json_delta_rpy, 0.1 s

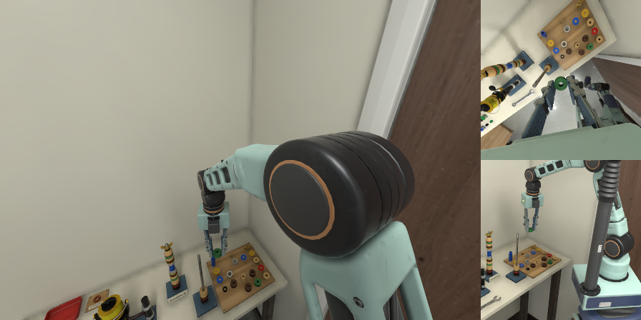R 384 326 296, 1 0 -100, 32 -95 0, 29. Base. Camera 10 155 800, 90 21 -38, 22 -97 0

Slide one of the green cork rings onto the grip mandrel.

{"arm": {"position": {"x": -4.0, "y": 17.2, "z": 0.9}, "grip": 0.15}}
